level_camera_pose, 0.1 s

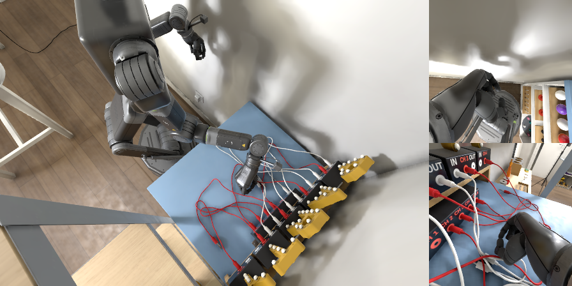R 182 920 134, 30 90 -31, -73 1 -68, 0, tips 17 37 106, 19 52 108, 7 43 74, -10 41 66, -21 39 59. L -38 831 744, 22 77 -60, -32 -53 -79, 8, tips 18 -31 106, 18 -63 108, 7 -44 74, -10 -41 66, -21 -39 60. Base. Camera 940, 3 94 35, 100 -3 0
R546730283530590469427501432000t500500500i500500500m500500500r500500500l500500500 L491708436522577440468447421008t500500500i500500500m500500500r500500500l500500500 B500500500

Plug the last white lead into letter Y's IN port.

R550732283531590470427502431000t500504500i500498499m500500499r500500499 Lt501500500i500499500m500501500r500500499
